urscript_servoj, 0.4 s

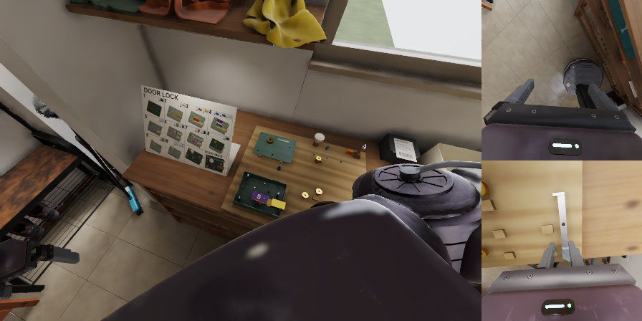R joints 53 134 -123 128 -26 -9 -60, 37 -463 70, 0 0 -100, -77 -63 0, 27. L joints -11 120 11 136 -67 19 146, 332 311 264, 0 0 -100, 0 -100 0, 110. Torso joints 798. Base. Head -30 56. Camera 113 -36 698, 49 -28 -82, -50 -86 0
servoj([0.9225, 2.3414, -2.1432, 2.2382, -0.4590, -0.1610, -1.0396]) # right
rq_move(193) # right
servoj([-0.1962, 2.0964, 0.1868, 2.3725, -1.1617, 0.3250, 2.5426]) # left
rq_move(0) # left
set_torso([0.798])
set_base([0.000, 0.000, 0.0000])
set_head([-0.5269, 0.9687])

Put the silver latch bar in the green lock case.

servoj([0.8731, 2.3100, -2.1583, 2.2137, -0.3907, -0.1446, -1.0411]) # right
servoj([-0.1915, 2.0961, 0.1869, 2.3733, -1.1641, 0.3287, 2.5424]) # left
set_torso([0.797])
set_base([0.000, 0.000, 0.0002])
set_head([-0.5252, 0.9689])
